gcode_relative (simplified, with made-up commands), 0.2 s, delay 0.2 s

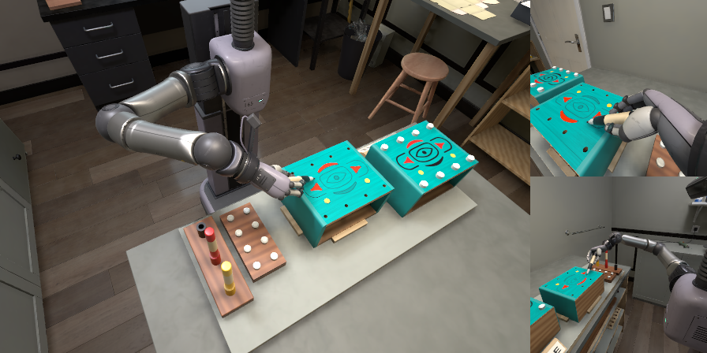R 515 -109 188, -13 74 -66, 99 17 -1, 11, tips 12 27 104, 20 52 105, 6 51 105, -8 36 47. Base. Camera 800 -374 708, -50 33 -80, 49 87 4

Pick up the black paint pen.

G91 G1 X0.2 Y-8.8 Z0.3 A0.0 B0.0 C0.0 S0.0
